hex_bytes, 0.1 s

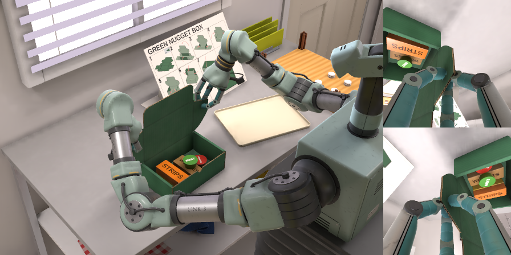R 38 980 1345, -42 91 -7, -18 -16 -97, 0, tips 0 -6 145, 9 5 146, -6 3 146. L -178 981 1132, 7 91 41, -97 16 -18, 0, tips 0 5 145, 8 -6 146, -6 -3 146. Base. Camera 1164, 0 63 78, 100 0 0

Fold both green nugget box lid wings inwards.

80480C8017F97F887FBCD80081A7D97D97F37C08267E67C080D7F67FC8067F8781B15800800800800800800800800800800800800
